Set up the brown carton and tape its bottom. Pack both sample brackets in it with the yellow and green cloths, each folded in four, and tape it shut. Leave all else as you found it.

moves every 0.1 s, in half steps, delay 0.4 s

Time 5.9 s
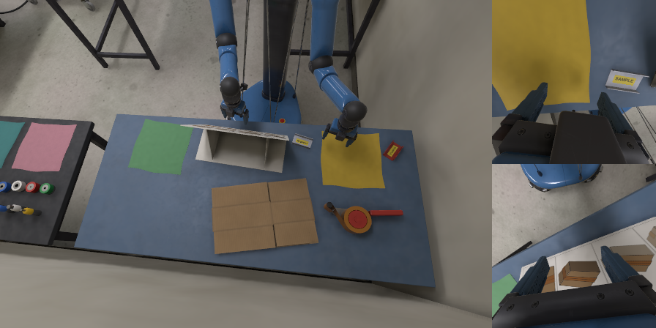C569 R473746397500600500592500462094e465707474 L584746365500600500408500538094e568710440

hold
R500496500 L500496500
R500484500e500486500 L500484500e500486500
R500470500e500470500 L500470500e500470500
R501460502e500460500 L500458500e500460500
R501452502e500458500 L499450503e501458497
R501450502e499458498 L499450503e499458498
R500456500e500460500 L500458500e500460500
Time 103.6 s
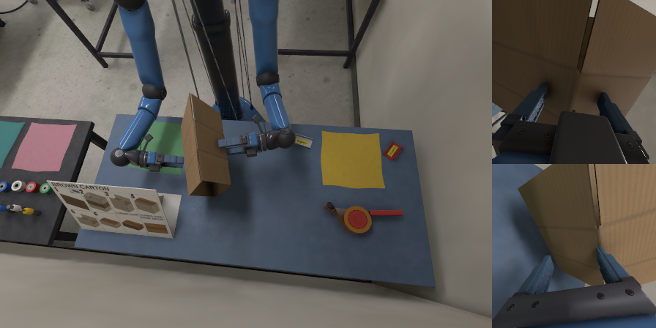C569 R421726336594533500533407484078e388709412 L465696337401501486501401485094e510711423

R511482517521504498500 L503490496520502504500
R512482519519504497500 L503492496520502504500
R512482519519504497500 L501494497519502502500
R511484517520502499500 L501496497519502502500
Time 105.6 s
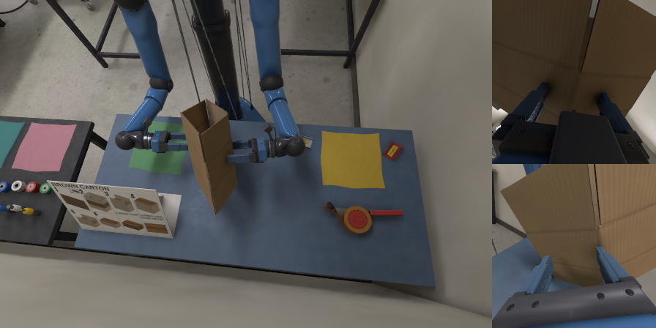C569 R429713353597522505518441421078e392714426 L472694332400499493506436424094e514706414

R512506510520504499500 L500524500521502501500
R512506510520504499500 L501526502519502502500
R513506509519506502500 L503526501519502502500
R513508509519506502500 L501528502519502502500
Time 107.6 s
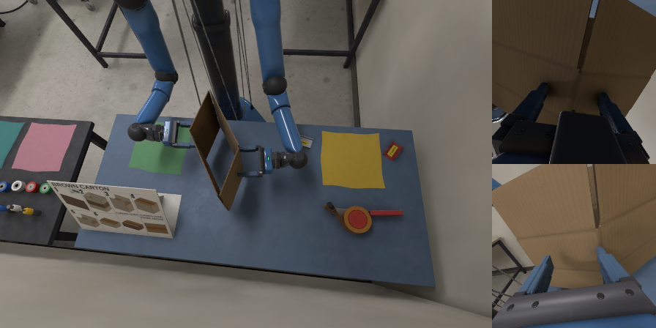C569 R438715360598518500498508400078e396716438 L478717331400498497503501400094e517703409

hold
B500501499
B500503498
B500505496
B499506495
B499507495
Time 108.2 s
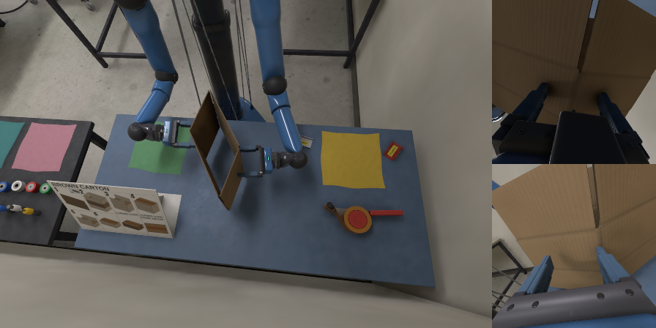C569 R438715360598518499498508400078e396716438 L478717331400498497503502400094e517703409

B500508494
B500508493
B499509493
B499510492
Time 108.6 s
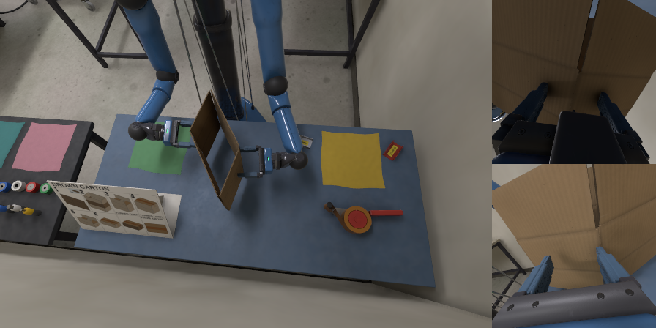C569 R438715361598518498497508400078e397716439 L478717331400498498502502400094e518703409

B500510492
R505500502 B500510492
B499510492
B499509492
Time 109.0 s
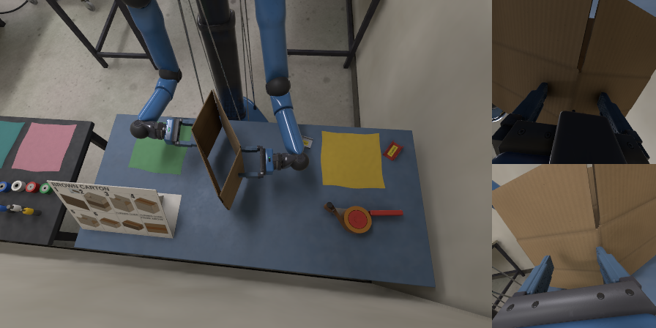C569 R440715361598518496495508400078e400716441 L479717331400498500500502400094e520703408

B499508493
B500508494
B500507495
B500506495
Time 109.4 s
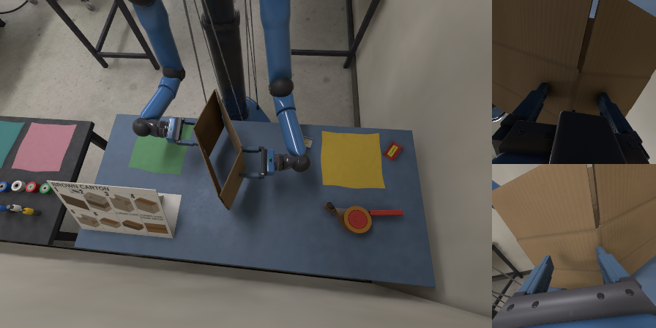C569 R442715362598518494492508401078e404716443 L480717331400498503497502400094e523703406

B499505496
hold
B500501499
hold
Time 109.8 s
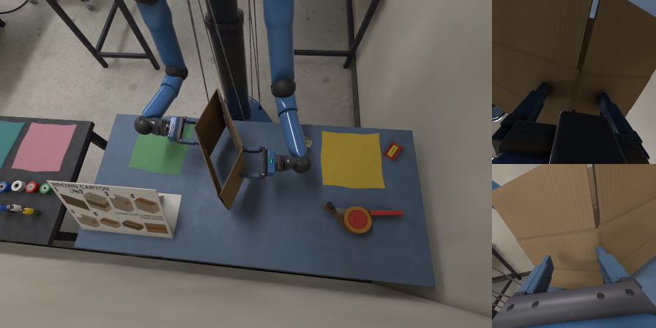C569 R443715363598518492490508401078e407716444 L480717331400498504496502400094e525703405

B500502499
B500503498
B500504497
B499505496
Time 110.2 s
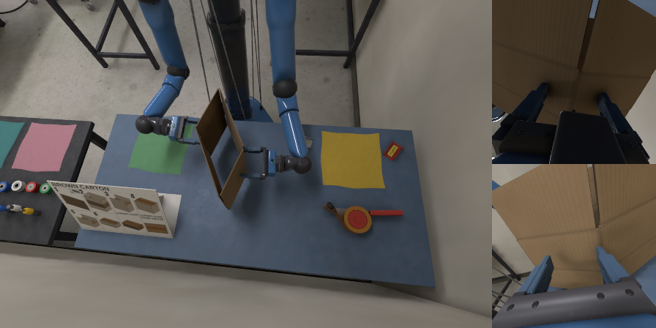C569 R444715363598518491489508401078e408716445 L481717331400498505495502400094e526703405

B499507495
B499508494
B500508493
B500509492
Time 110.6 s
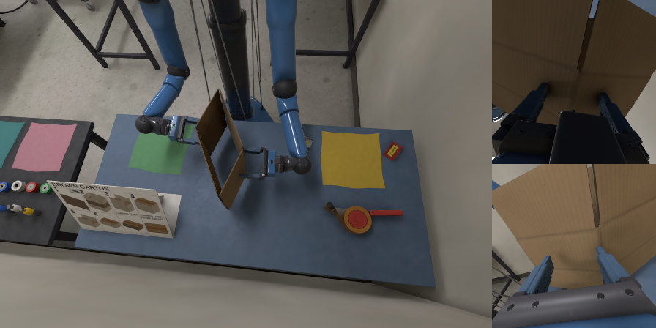C569 R444715363598518491489508401078e409716445 L481717330400498506494502400094e527703405

B500510492
B499510492
B499510492
B499510492
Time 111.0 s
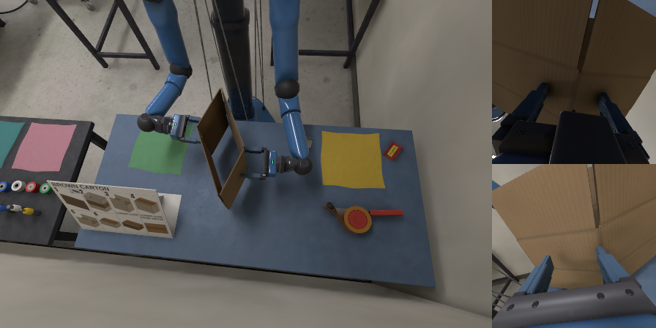C569 R445715364598518489487508401078e412716446 L482717331400498508492502400094e529703404

B499509493
B500509493
B500509493
B500508494
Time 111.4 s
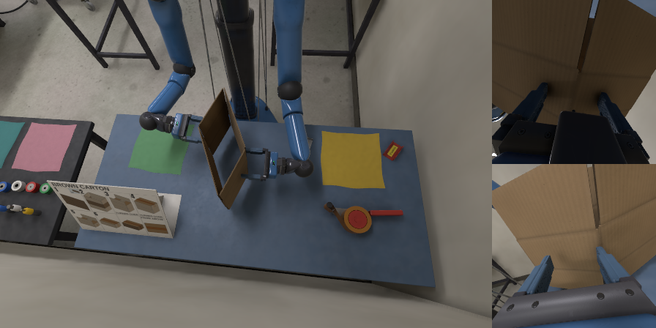C569 R447715365597518486484508402078e416716448 L483717330401498510490502401094e532703402

B499506495
B499505495
B500504496
B500503498
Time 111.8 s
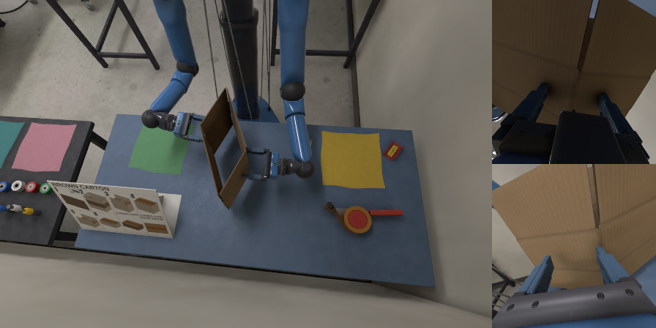C569 R449715365597518484482508402078e420716449 L484717330401498513487502401094e534703401

hold
hold
B500502499
B500503497
